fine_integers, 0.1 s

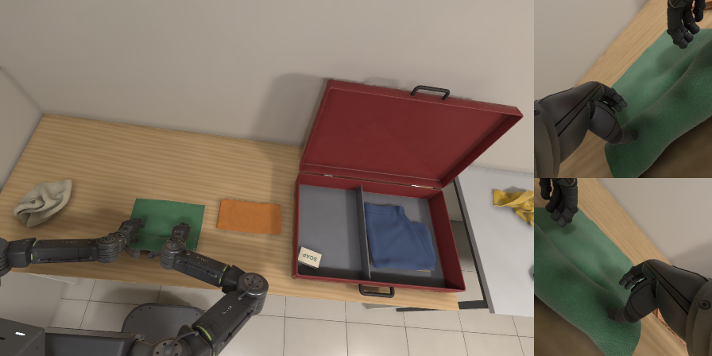R 452 -93 826, 5 0 -100, 100 9 5, 44, tips 12 11 104, 17 67 105, 4 68 105, -11 68 102, -23 70 92. L 453 68 826, 5 0 -100, -99 10 -5, 44, tips 12 -11 105, 18 -68 105, 3 -67 106, -10 -68 102, -23 -69 92. Base. Camera 180 -328 1965, 45 -7 -89, 7 -99 12
45242,-9266,82643,20994,22896,482,4391,1213,1099,10423,1740,6720,10524,359,6780,10514,-1093,6762,10230,-2338,6957,9213,45252,6752,82594,-20863,23063,-509,4363,1237,-1125,10458,1753,-6755,10525,318,-6742,10571,-1049,-6777,10236,-2342,-6882,9156,0,0,0

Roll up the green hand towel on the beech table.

45585,-9168,83104,20355,22187,2129,4429,1221,1060,10422,1736,6746,10525,363,6795,10510,-1090,6795,10228,-2318,6890,9202,45678,6736,82957,-20174,22299,-2118,4383,1230,-1131,10472,1749,-6782,10525,322,-6757,10567,-1044,-6828,10235,-2330,-6898,9211,-9,-2,0
